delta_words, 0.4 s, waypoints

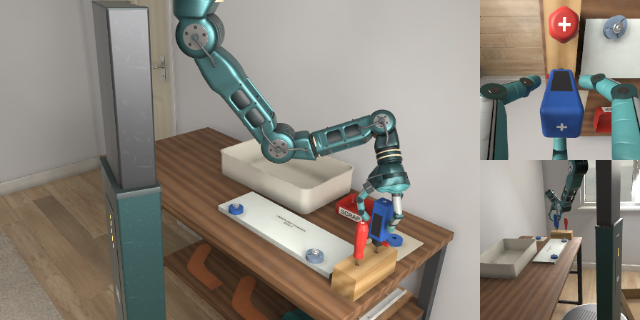R 375 591 969, 0 100 0, -19 0 98, 62, tips 0 -40 153, 34 20 152, -34 20 152. Base. Camera 1548, 0 41 91, 100 -1 0

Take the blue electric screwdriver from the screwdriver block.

R left 1 near 1 tipaway 0 close 1t500502500i498499500m502499500
